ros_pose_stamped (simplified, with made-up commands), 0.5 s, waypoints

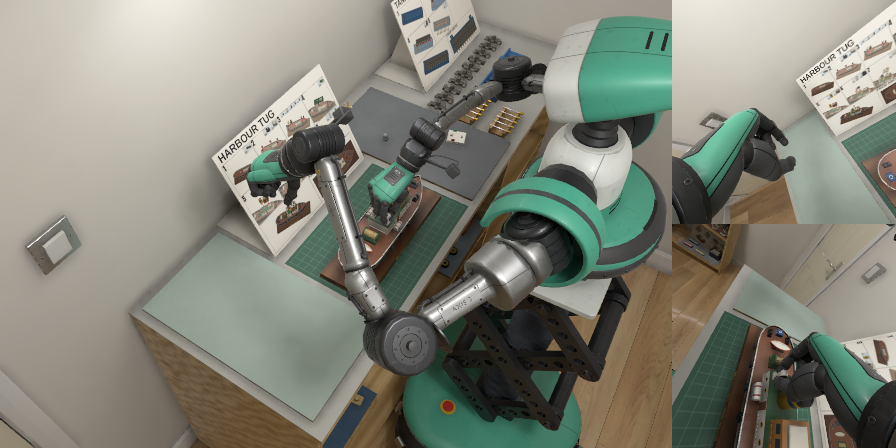R 372 99 111, 4 9 -100, 28 96 9, 0, tips 16 36 124, 18 54 126, 7 45 63, -10 43 56, -22 42 51. L 473 354 365, -1 -1 -100, -100 0 1, 9, tips 15 -30 124, 15 -64 125, 6 -43 74, -10 -40 66, -22 -39 59. Base. Camera -7 900 1155, 35 -53 -77, -84 -55 0
right_pose: {position: {x: 0.3718, y: 0.0990, z: 0.1106}, orientation: {x: 0.140, y: 0.989, z: 0.046, w: 0.013}}
right_gripper: {position: 0.0000}
right_thumb: {thumb_x: 0.0158, thumb_y: 0.0362, thumb_z: 0.1237}
right_index: {index_x: 0.0177, index_y: 0.0541, index_z: 0.1256}
right_middle: {middle_x: 0.0067, middle_y: 0.0446, middle_z: 0.0630}
right_ring: {ring_x: -0.0103, ring_y: 0.0429, ring_z: 0.0562}
right_little: {little_x: -0.0219, little_y: 0.0416, little_z: 0.0509}
left_pose: {position: {x: 0.4727, y: 0.3540, z: 0.3647}, orientation: {x: 0.709, y: -0.705, z: 0.000, w: 0.005}}
left_gripper: {position: 0.0091}
left_thumb: {thumb_x: 0.0147, thumb_y: -0.0297, thumb_z: 0.1244}
left_index: {index_x: 0.0151, index_y: -0.0643, index_z: 0.1254}
left_middle: {middle_x: 0.0064, middle_y: -0.0432, middle_z: 0.0742}
left_ring: {ring_x: -0.0096, ring_y: -0.0403, ring_z: 0.0656}
left_little: {little_x: -0.0215, little_y: -0.0391, little_z: 0.0595}
base: {forward: 0.0000, left: 0.0000, turn_left: 0.000}

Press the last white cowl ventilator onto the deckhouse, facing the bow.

right_pose: {position: {x: 0.3724, y: 0.0985, z: 0.0973}, orientation: {x: 0.140, y: 0.989, z: 0.045, w: 0.013}}
right_thumb: {thumb_x: 0.0179, thumb_y: 0.0492, thumb_z: 0.1191}
right_index: {index_x: 0.0188, index_y: 0.0400, index_z: 0.1199}
right_middle: {middle_x: 0.0067, middle_y: 0.0441, middle_z: 0.0637}
right_ring: {ring_x: -0.0104, ring_y: 0.0432, ring_z: 0.0561}
right_little: {little_x: -0.0212, little_y: 0.0408, little_z: 0.0516}
left_pose: {position: {x: 0.4727, y: 0.3539, z: 0.3647}, orientation: {x: 0.709, y: -0.706, z: 0.000, w: 0.005}}
left_gripper: {position: 0.0094}
left_thumb: {thumb_x: 0.0147, thumb_y: -0.0292, thumb_z: 0.1246}
left_index: {index_x: 0.0151, index_y: -0.0647, index_z: 0.1254}
left_middle: {middle_x: 0.0063, middle_y: -0.0433, middle_z: 0.0744}
left_ring: {ring_x: -0.0097, ring_y: -0.0405, ring_z: 0.0649}
left_little: {little_x: -0.0213, little_y: -0.0391, little_z: 0.0593}
base: {forward: 0.0000, left: 0.0001, turn_left: 0.000}
